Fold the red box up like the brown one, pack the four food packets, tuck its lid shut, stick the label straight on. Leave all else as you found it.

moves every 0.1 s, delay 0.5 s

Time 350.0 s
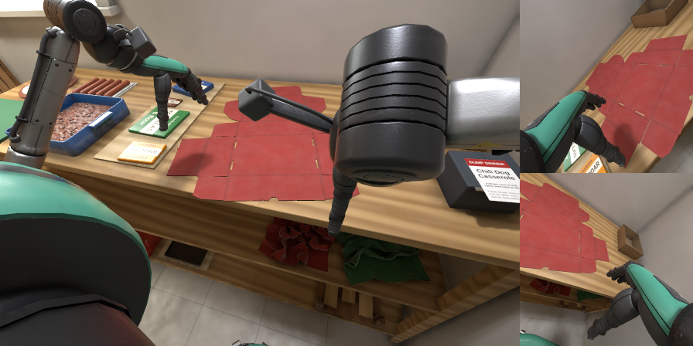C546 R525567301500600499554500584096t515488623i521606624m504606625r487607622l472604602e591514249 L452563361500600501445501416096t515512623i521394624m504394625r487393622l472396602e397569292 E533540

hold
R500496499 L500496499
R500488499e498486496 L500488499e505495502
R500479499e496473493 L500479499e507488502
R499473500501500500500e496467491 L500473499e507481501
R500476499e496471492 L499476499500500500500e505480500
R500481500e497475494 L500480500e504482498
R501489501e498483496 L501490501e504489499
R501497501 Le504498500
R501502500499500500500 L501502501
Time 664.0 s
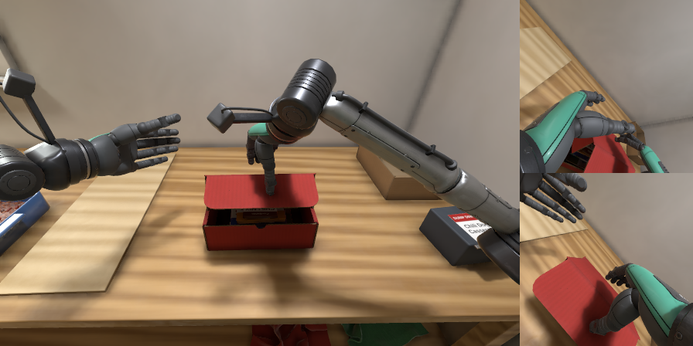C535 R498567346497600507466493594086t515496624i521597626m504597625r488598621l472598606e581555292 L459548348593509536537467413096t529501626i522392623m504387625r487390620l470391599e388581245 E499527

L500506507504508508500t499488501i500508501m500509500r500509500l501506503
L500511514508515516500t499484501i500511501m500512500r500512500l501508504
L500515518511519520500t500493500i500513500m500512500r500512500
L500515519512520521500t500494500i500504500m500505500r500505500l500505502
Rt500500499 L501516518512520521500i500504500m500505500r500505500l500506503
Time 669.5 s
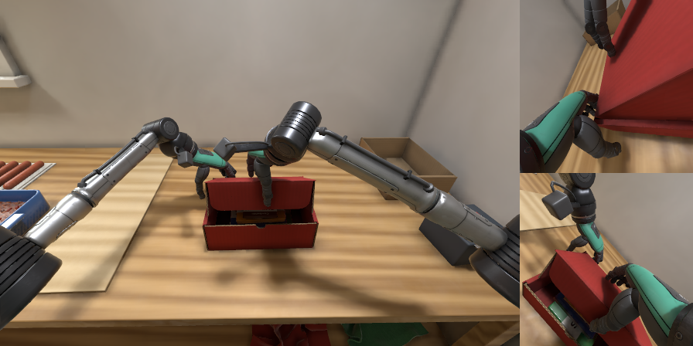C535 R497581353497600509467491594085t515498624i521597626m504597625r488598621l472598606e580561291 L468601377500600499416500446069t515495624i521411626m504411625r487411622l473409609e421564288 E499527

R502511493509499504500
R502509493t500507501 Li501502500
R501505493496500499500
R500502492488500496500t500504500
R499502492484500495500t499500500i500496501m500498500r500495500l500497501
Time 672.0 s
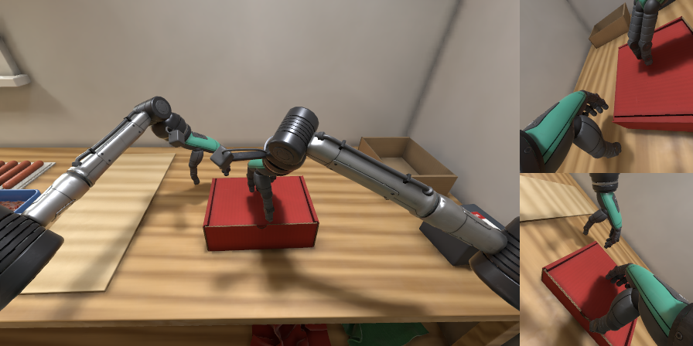C535 R498584345501600497467503594086t515497624i521598625m504597625r488597621l473595607e581562290 L464590380500600500416500446069t515495624i521411625m504411625r487411622l473409609e423558290 E499527

L500500500
R503499500501500500500t500503500i500499500m500497500r500497500l500496502 L498499498t500497500i500503500m500503500r500503500l500504501
R521498499506500502500t500508500i500493500m500492500r500491500l500491502 L487497492t500494500i500505500m500505500r500505500l500506501
R541497499511500504500t500512500i500489500m500488500r500487500l500488502 L474494484499501501500i500505500m500505500r500505500
R554497498515500505500t500511500i500490500m500488500r500487500l500489501 L467492479498502501500t500495500i500505500m500505500r500505500l500504500
R556496497516500505500t500511500i500490500m500488500r500488500l500488500e557499456 L467491478498503500500i500502500m500501500
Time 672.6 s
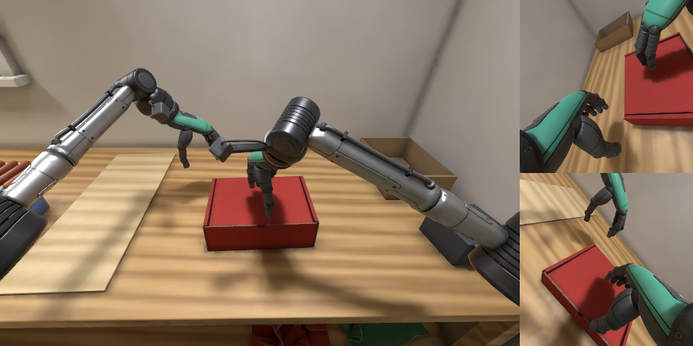C535 R498582345501600497467503594086t515496624i521597626m504597625r488597621l473595607e580560291 L460579380500600500416500446069t515495624i521411625m504411625r487411622l473409609e420551291 E499527

R556497498515500505500t500511500i500490500m500488500r500488500l500489500e555493450 L467491479498502500500t500487499i500507499m500503499
R555497499515500505500t500510500i500489500m500488500r500488500l500490500e550488446 L466492480498502501500t500498500i500502500m500501500r500501500
R555497499515500505500t500510500i500488500m500488500r500489500l500496500e545483443 L466492480498502501500t500489499i500507500m500505500
R555497498515501505500t500510500i500489500m500495500r500495500l500497500e540475441 L466492479498502501500t500505501i500498501m500501501
R555497499515501505500t500505500i500493500m500495500r500497500 L467492479498502500500i500498500
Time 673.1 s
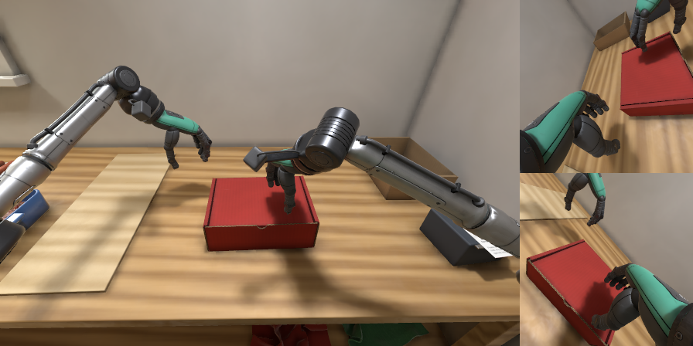C535 R514580346496599513467486593062t515509625i521586626m504584625r488583621l473581609e600562277 L450576374499600499415498448057t515489624i521417625m504417625r487417622l473416610e410553287 E499527

R554497499515500505500t500504500i500496500 L467491479499502500500m500499500
R551498499515500505500t500502499i500497499 L468493480499502501500t500503500
R548496499514500505500t500508498i500495498m500497499 L470493482498502501500
R541498499512500504500t500501500i500500499m501500500 L474493485
R535499499509500503500i500502501m500501500 L478495487498501500500
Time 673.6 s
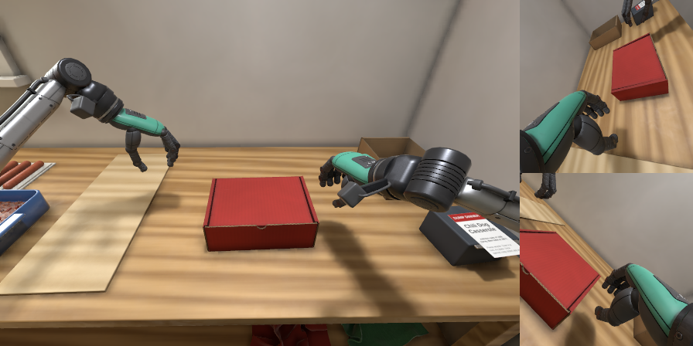C535 R541579346487591539471459587030t515524625i521569626m504569625r488568621l473570609e622552249 L433572363498600496413496451046t515482624i521422626m504420626r488418622l473417609e399554279 E499527

R529499499508500503500m500501500 L482495489499502501500
R529498500508500503500 L483496489
R529498499509500503500 L483495490499501500500
R529498499509500503500 L482496489499501500500
R528498499508500503500 L482495489499501500500
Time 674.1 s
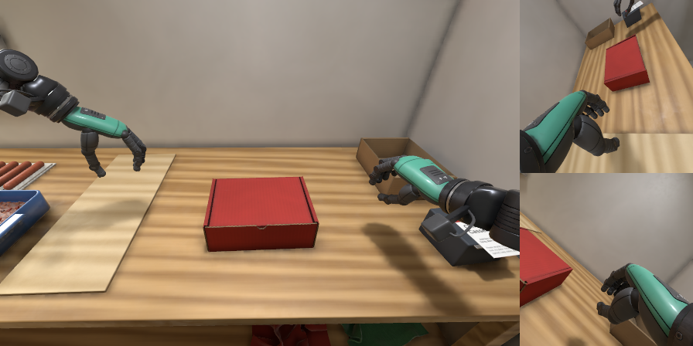C535 R563577347481580557475440575020t515530623i521564624m504565625r488567621l473569609e627536233 L419569355497600494412495454053t515487625i521419625m504419625r488418622l473417609e393553274 E499527

R525499499507499503500e500504492 L483496489499501501500
R516500499505499502500 L489497494
L496499498
R500500500
hold
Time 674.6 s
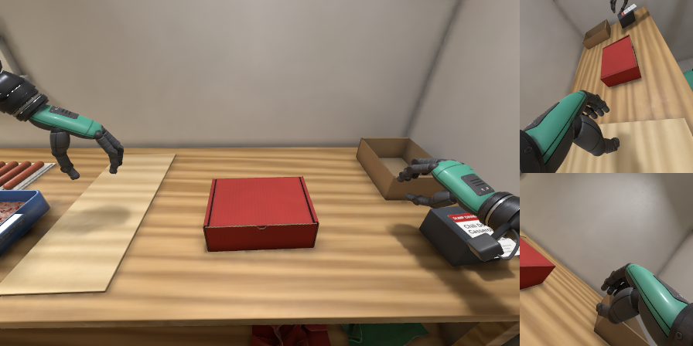C535 R579576347477569569478427565025t515527624i521567626m504566625r488567621l473569609e627534225 L409567349496600493410494456053t515487625i521419625m504419625r488418622l473417609e388552269 E499527

R500499500
hold
hold
B499500495
B496499482
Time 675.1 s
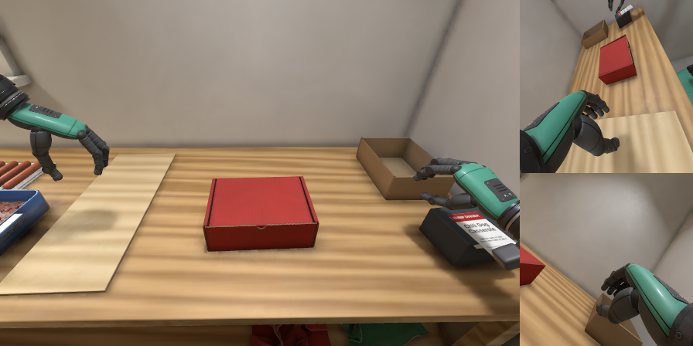C535 R585576347475564573480423561025t515527624i521567626m504566625r488567621l473569609e627534223 L406566347496600493410493457053t515487625i521419625m504419625r488418622l473417609e387551268 E499527

B493499464
B489499447
B487499436
B486499433
B487499437
B489499449
B493499465
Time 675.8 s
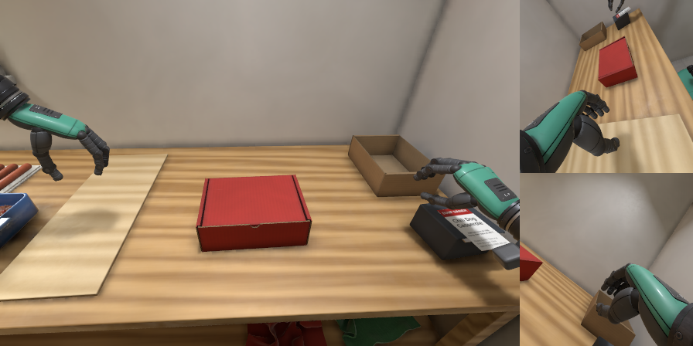C535 R585576347476564573479423561025t515527624i521567626m504566625r488567621l473569609e627534223 L406566347496600492410493457053t515487625i521419625m504419625r488418622l473417609e388551268 E499527

hold
hold
hold
hold
hold
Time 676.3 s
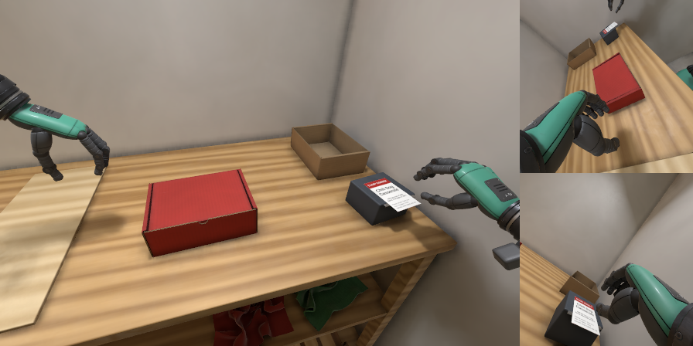C535 R585576347475564573480423561025t515527624i521567626m504566625r488567621l473569609e627534222 L406566347496600492410493457053t515487625i521419625m504419625r488418622l473417609e388551269 E499527

R500502499
R499519504
R498536508500499500500
R498542510
R498536508
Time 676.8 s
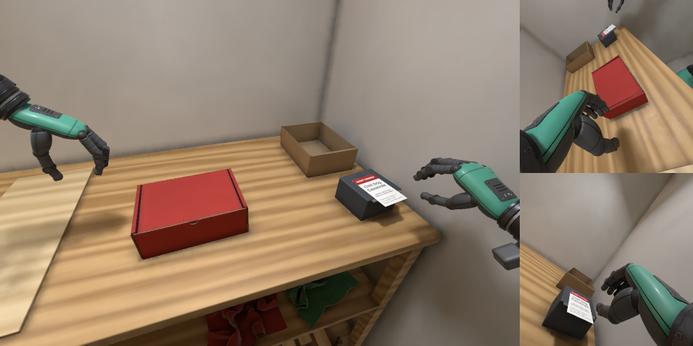C535 R585576347475564573479423561025t515527624i521567626m504566625r488567621l473569609e627534223 L406566347496600492410493457053t515487625i521419625m504419625r488418622l473417609e387551268 E499527

R498522504
hold
hold
hold
hold
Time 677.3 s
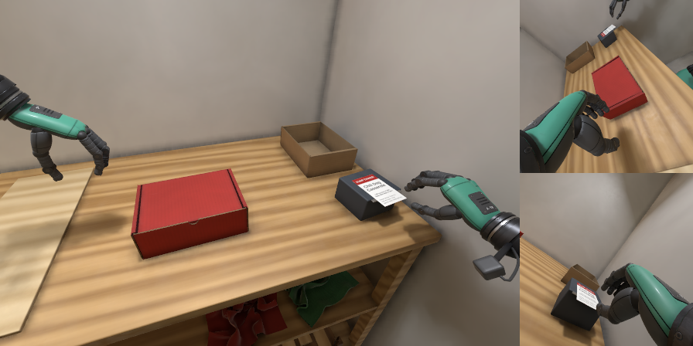C535 R584589350475564572479423561025t515527624i521567626m504566625r488567621l473569609e627539231 L406566347496600492410493457053t515487625i521419625m504419625r488418622l473417609e387551268 E499527

R497504506
R494508512
R492508514
R494504513
R496501511
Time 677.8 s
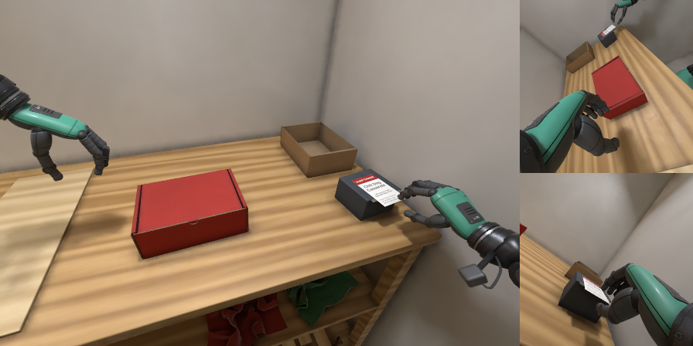C535 R584593351475564573479423561025t515527624i521567626m504566625r488567621l473569609e627540232 L406566347496600492410493457053t515487625i521419625m504419625r488418622l473417609e387551268 E499527

R497500510
hold
R499499502
hold
hold
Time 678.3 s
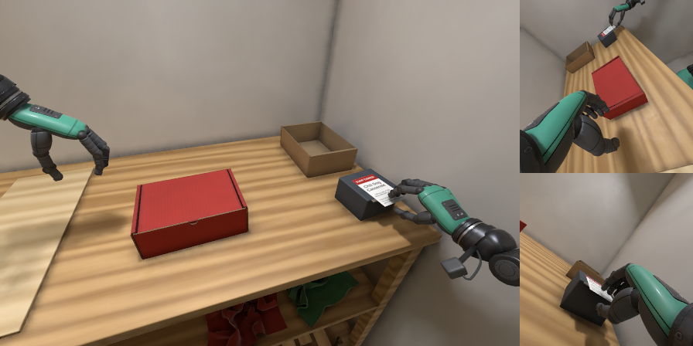C535 R581596356475564572479423561025t515527624i521567626m504566625r488567621l473569609e626544238 L406566347496600492410493457053t515487625i521419625m504419625r488418622l473417609e387551268 E499527

hold
Rt500505500i500493499m500496500r500496500l500495500
hold
Rt500505500i500494500m500496500r500495500l500495500
Rt500505500i500496500m500496500r500495500l500494500
Rt500504500i500496500m500496500r500495500l500494500
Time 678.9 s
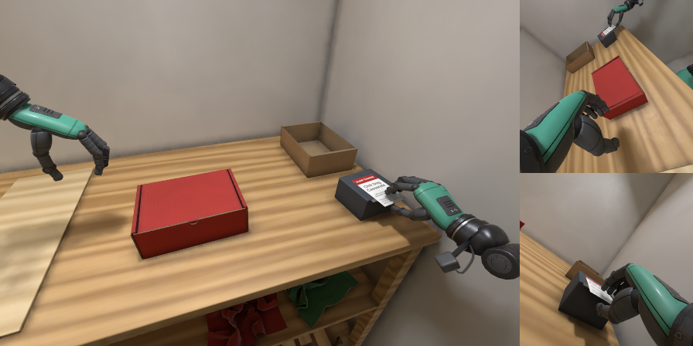C535 R580595358475564573479423561025t515527624i521567626m504566625r488567621l473569609e626545240 L406566347496600492410493457053t515487625i521419625m504419625r488418622l473417609e387551268 E499527

Rt500504500i500494500m500496500r500495500l500494500
Rt499505500i500495500m500495500r500495500l500494500
Rt499505500i500495500m500495500r500495500l500494500
R500500500t500500499i500500499m500495500r500495500
Rt500503499i500498499m500500499r500494500l500496500
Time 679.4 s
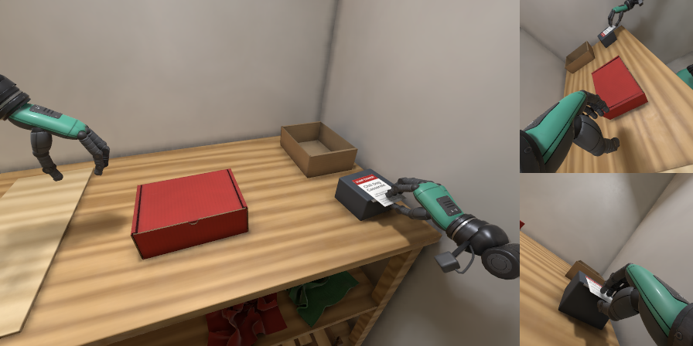C535 R580595358475564573479423561010t516534625i521558625m504560625r488560621l472561610e626545240 L406566347496600492410493457053t515487625i521419625m504419625r488418622l473417609e387551268 E499527

Rt501507498i500496499m500499499
Rt501512497i500494499m500498499
Rt501511497r500498499
Ri499494498r500497499
R500499500m500498499
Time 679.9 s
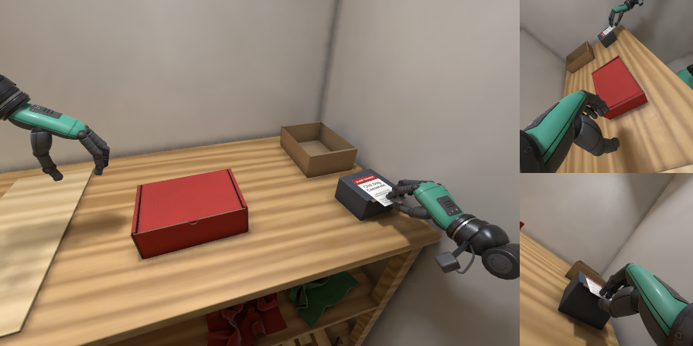C535 R580595358475564573479423560005t515535625i521555625m504556626r488553622l472553610e626545240 L406566347496600493410493457053t515487625i521419625m504419625r488418622l473417609e387551268 E499527

R501494500
R501489499r501496498
R501486498
R501481495501500501500t500506498i500494498r501496498
R502475493504500501500r500498499
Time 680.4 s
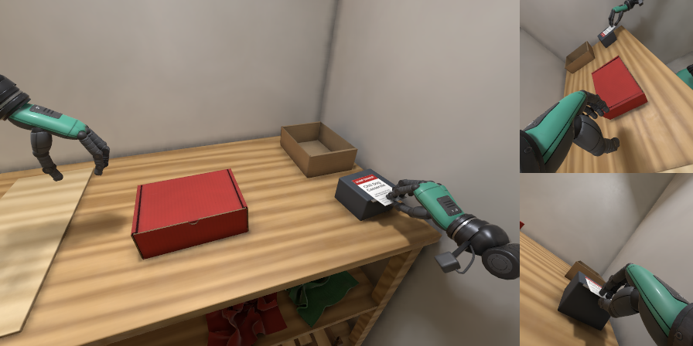C535 R580595358475564573479423560002t515538624i521554626m504555625r487552622l472552610e626545239 L406566347496600493410493457053t515487625i521419625m504419625r488418622l473417609e387551268 E499527

R503470492506500502500r500501500
R503468492506500502500r500501501
R502468492506499502500
R502468492506499502500
R503473492505500502500
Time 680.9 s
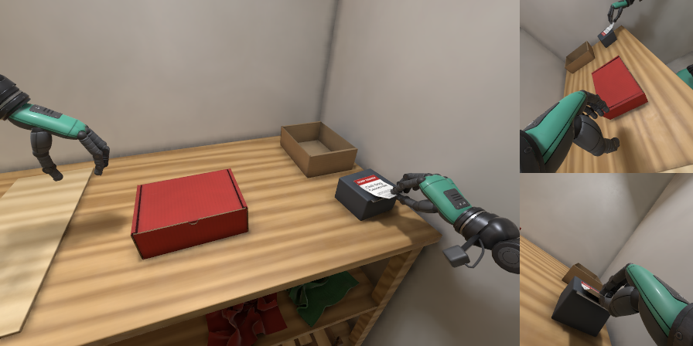C535 R581587356474562574480422559000t515541623i521552625m504554625r488548621l472551610e626542235 L406566347496600492410493457053t515487625i521419625m504419625r488418622l473417609e387551268 E499527

R502480494503500502500
R501485496503500501500
R501488497
R501488497502500501500e501504493
R500490498502500501500e500510492 Le501501501
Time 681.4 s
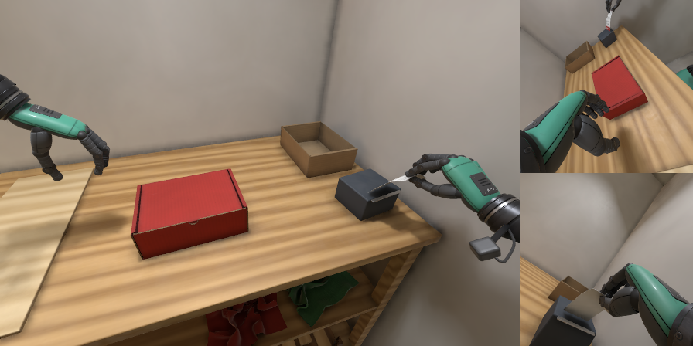C535 R582571353472554580482416551000t515541623i521552625m504555625r488550622l472551610e627537229 L406566347496600492410493457053t515487625i521419625m504419625r488418622l473417609e387551268 E499527

R500494499e501510495
Rt501504499m500498499
R500501499
hold
R499499500
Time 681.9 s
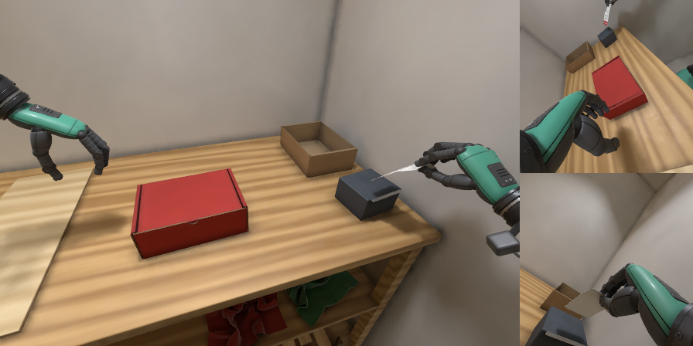C535 R583565351471550581484414548000t515541623i521552625m504555625r488550622l472551610e627537225 L406566346496600492410493457053t515487625i521419625m504419625r488418622l473417609e387551268 E499527

R484500501 L502500501
R464500502 L506501502
R450501503500501500500 L508502504
R446501504 L508502504
R446501504500501500500t500505499i499494498m501497499l500499500 L508502504
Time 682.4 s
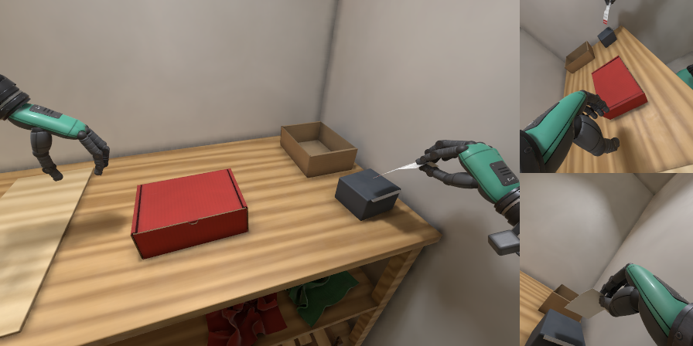C535 R582564351472550582483413547000t515541624i521552625m504554624r488550622l472551610e627538224 L406566347496600492410493457053t515487625i521419625m504419625r488418622l473417609e387552268 E499527

R447501503500501500500 L508501503
R448501503500502500500 L508502503
R447501503 L508502504
R447501503e485507544 L508502504
R447501503500501500500e481506546 L508501504
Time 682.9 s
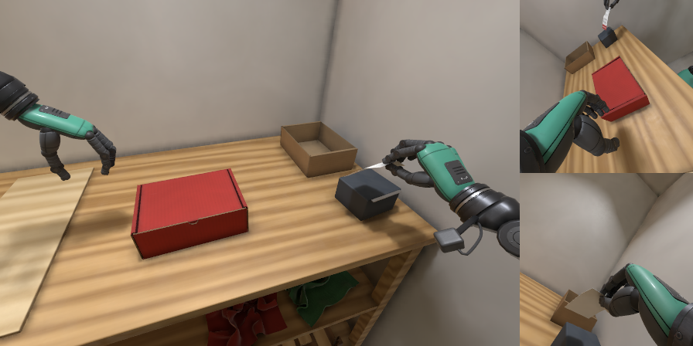C535 R563565352472550582484413547000t515541624i521552625m504554624r488550622l472551610e627540232 L409567348496600492410493457053t515487625i521419625m504419625r488418622l473417609e389552270 E499527

R447500503e477506547 L508501503
R447501502500501500500e473508546 L508502503
R447501503e469509544 L508502503
R447500503500501500500e465509542 L508501504
R447500503e461509540 L508502504
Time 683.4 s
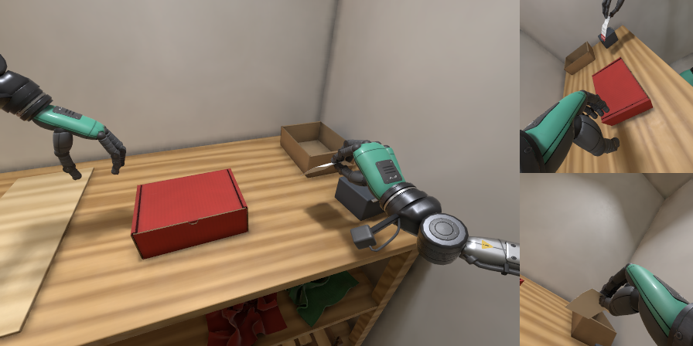C535 R536566353473550582485413548000t515541624i520552625m505554624r488550622l472551610e622544252 L413568350496600492410493457053t515487625i521419625m504419625r488418622l473417609e390553271 E499527

R447501502500501500500e458509537 L508502504
R447501502e455510533 L508502504
R447500502500501500500e452507530 L508501504
R447500502e451507526 L508502503
R447500503501501500500e449507522 L508501503
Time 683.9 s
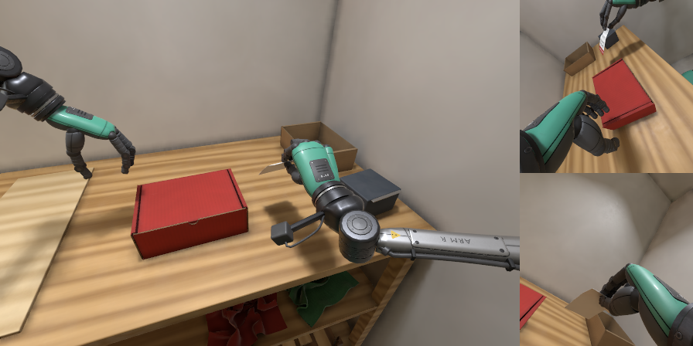C535 R507566355475550583486413548000t515541624i520552625m505554624r488550622l472551610e604549279 L417569352496600492410493457053t515487625i521419625m504419625r488418622l473417609e392553273 E499527

R447501503e449508517 L508502503
R447500502500501500500t501506498i500494498l500499500e448506513 L508502503
R448501502e447505510 L508502503
R449501502500501500500e448504506 L508501503
R464501502 L505501503
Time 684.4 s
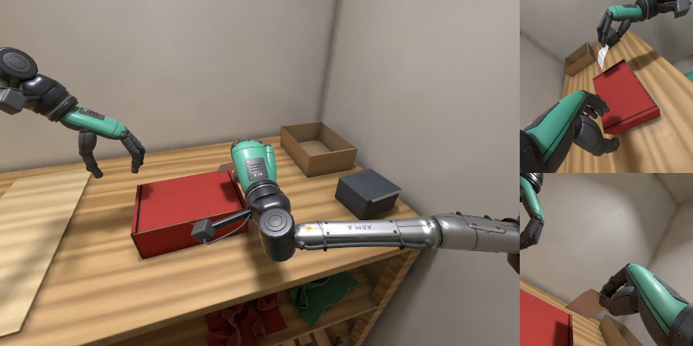C535 R480567356477550583486413548000t515541624i520552625m505554624r488550622l472551610e580553293 L421570354496600492410493457053t515487625i521419625m504419625r488418622l473417609e394554275 E499527

R484499500
R499499500 L501499500
hold
hold
hold
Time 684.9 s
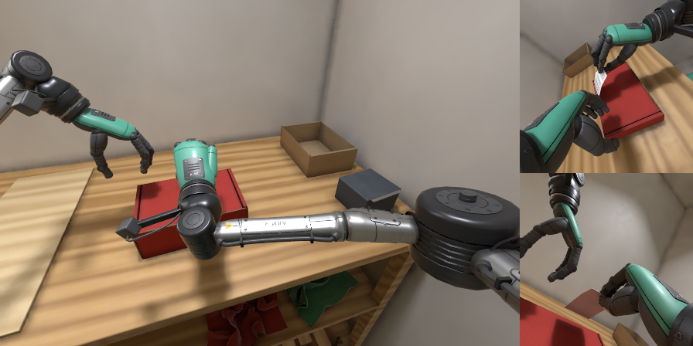C535 R456567357478550584487414549000t515541624i521552626m505554624r488550622l472550610e555555297 L425571356496600492410493457053t515487625i521419625m504419625r488418622l473417609e396554277 E499527

hold
L499500500
R500499500 L499499500
hold
hold
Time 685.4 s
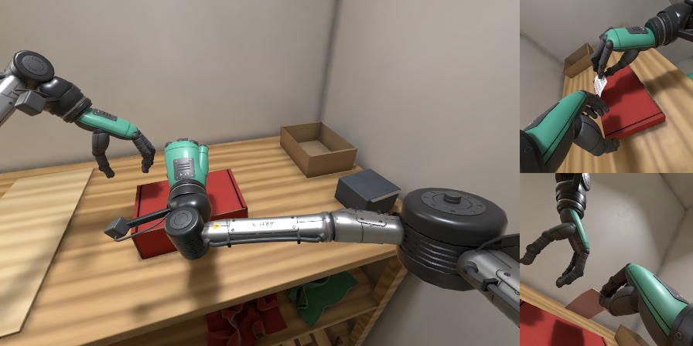C535 R455567357478550584487413548000t515541624i521552626m505554624r488550622l472550610e554556297 L425571356496600492410493457053t515487625i521419625m504419625r488418622l473417609e396554277 E499527

R500500500
L500500499
R499502499500501500500
R498507496500502500500
R497512494500504500500
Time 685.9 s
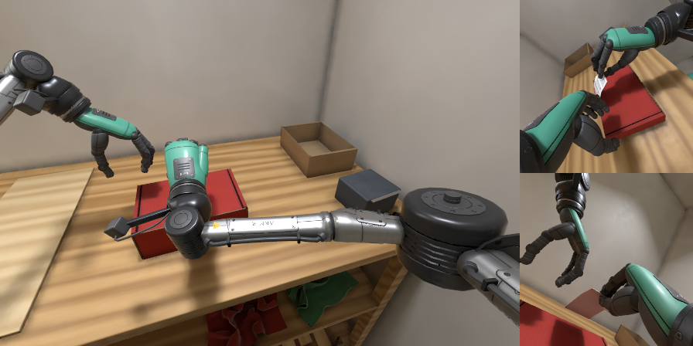C535 R455567358478550584487413548000t515541624i521552626m505554624r488550622l472550610e555555297 L425571356496600492410493457053t515487625i521419625m504419625r488418622l473417609e396554277 E499527

R498514493500504500500
R499513492500503500500
R501511491499501500500
R503511490498500499500
R504512490496500499500e504502500
R504514490495500498500e503501500
R503514491495500498500
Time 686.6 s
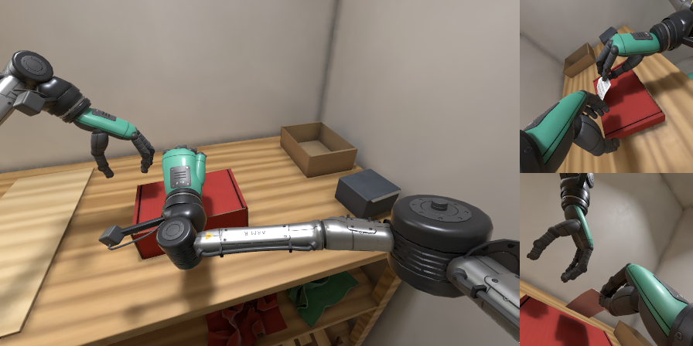C535 R454571356481550585489413549000t515541624i521552626m505554624r488550622l472550610e552558296 L425571356496600492410493457053t515487625i521419625m504419625r488418622l473417609e396554277 E499527

R503514493495500498500
R502514493495500498500
R502513494495500498500 L500500500
R502512496496500499500
R502511497496500499500
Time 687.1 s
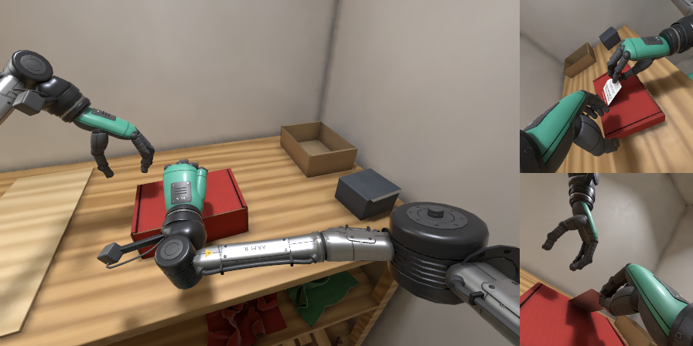C535 R455577351483554582488416553000t515541624i521552626m505554624r488550622l472550610e552560296 L425571356496600492410493457053t515487625i521419625m504419625r488418622l473417609e396554277 E499527

R501511497497500499500
R501509497497500499500
R500506499
R500502500t502507498m499498499r500498499
hold
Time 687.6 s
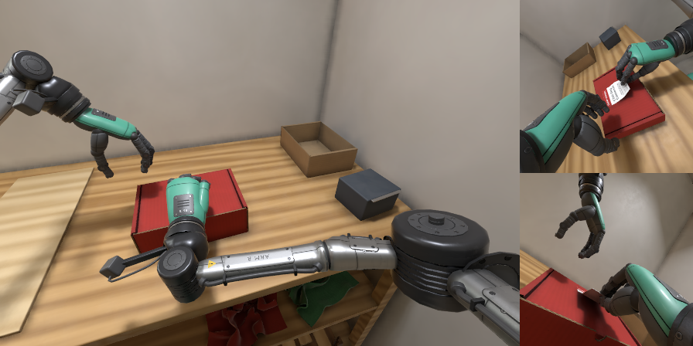C535 R457585348485561577486421560000t515541624i521552626m505554624r488550622l472550610e554563295 L425571356496600492410493457053t515487625i521419625m504419625r488418622l473417609e396554277 E499527

hold
L513509504
L526518507
L535524509
Rt501507498m501499500 L534524509
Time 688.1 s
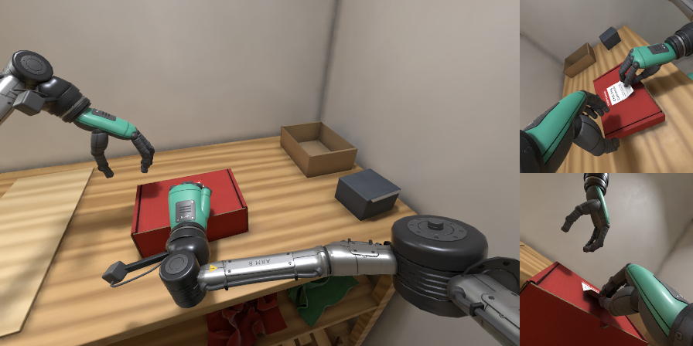C535 R457588347485564575485423562000t515540624i521551626m504553624r488551622l472550610e554565294 L425571356496600492410493457053t515487625i521419625m504419625r488418622l473417609e396554277 E499527

L533524509
L529523508e511507505
L519520505
L509515502
L503514500
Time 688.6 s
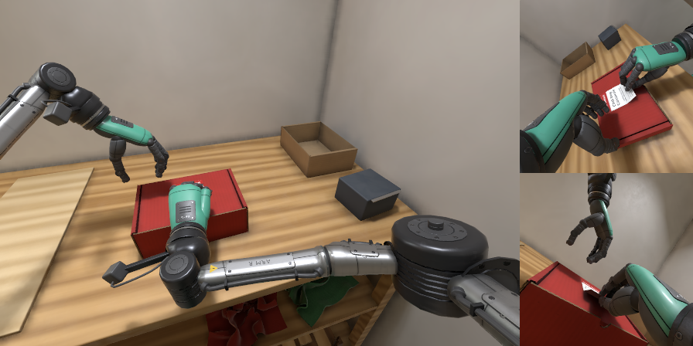C535 R457588347485564575485423562000t515540624i521551626m504553624r487551622l472550610e554565294 L435578359496600492410493457053t515487625i521419625m504419625r488418622l473417609e401558279 E499527

L502513500
L501509500
hold
L499507500
Li500498501m500497502
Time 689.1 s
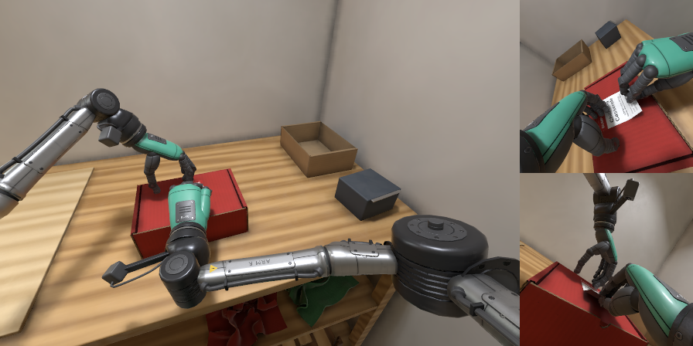C535 R457588347485564575485423562000t515540624i521551626m504553625r487551622l472550610e554565294 L445587362496600492410493457053t515487625i521419625m504419625r488418622l473417609e404561281 E499527

Li500497501m500496502
Rt500504499i500498499r500498499 Lm500495503
R500498500t500501500i500501500m500501500r500499500 Li500496500
Rt500499500r500501500l500501500 Lm500494502
Rt500498500i500502500m500502500r500502500l500502500
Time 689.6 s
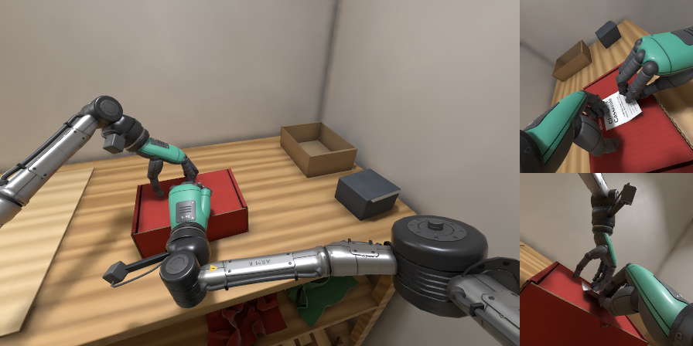C535 R457589347485564575485423562000t515539625i521551625m504553625r487551622l472550610e554565295 L445589362497600494410494457051t515487625i521421625m504422624r488418622l473417609e404562280 E499527

Ri500503500m500503500r500503500l500503500 Lm499493503
Rt500497499i500504500m500504500r500503500l500504500 Lm499492503
Rt500492499i500510500m500509500r500510500l500510500
Rt500490499i500510500m500508501r501509499l500513500 Li500501500m499491503
Rt499491499m500506501l500510500
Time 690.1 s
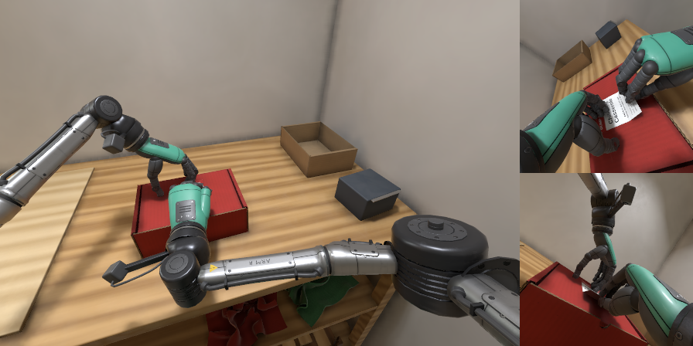C535 R457588347485564575485423562000t515537625i521552625m504554624r487552622l472550610e554565295 L445589362497600494410495457052t515487625i521419625m504422624r488418622l473417609e404562280 E499527

Ri500504500r500505500l501507500 Lm499490503
Rt499494499m500501500 Li500501500m499489503
Rt499495500
Lm499488503
R499499499
